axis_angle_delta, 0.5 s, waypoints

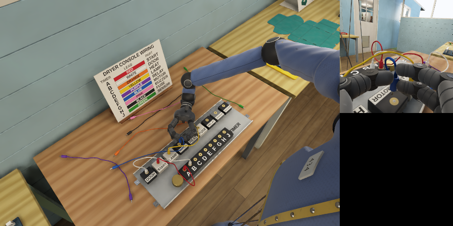R 551 -249 87, -30 95 -8, 95 31 6, 3, tips 0 -16 159, 15 8 159, -15 11 161. Base. Camera 307 243 1031, 31 -52 -80, -87 -49 -2

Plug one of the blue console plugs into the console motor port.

position: 0.1 0.0 -0.4; rotation: -0.92 -0.19 0.34 0.2; gripper: 0.0; thumb: 0.0 0.6 -0.3; index: 0.0 -0.3 -0.2; middle: 0.0 -0.7 -0.3
base: 0.0 0.0 0.0
